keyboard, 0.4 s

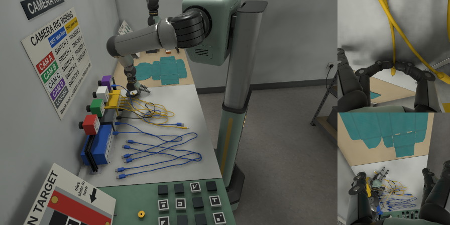R -113 455 1409, 0 100 -1, 100 0 -3, 126, tips 0 -76 145, 23 102 129, 0 74 147, -23 102 129. L -283 788 1203, -5 96 26, -86 9 -50, 1, tips 0 11 129, 23 -102 129, 0 -8 131, -23 -102 130. Base. Camera 791, -3 62 78, 100 5 0

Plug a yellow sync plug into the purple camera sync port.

L> r7 x1 thumb 0 -2 -1 index 0 8 6 middle 0 3 -2 ring 0 8 6
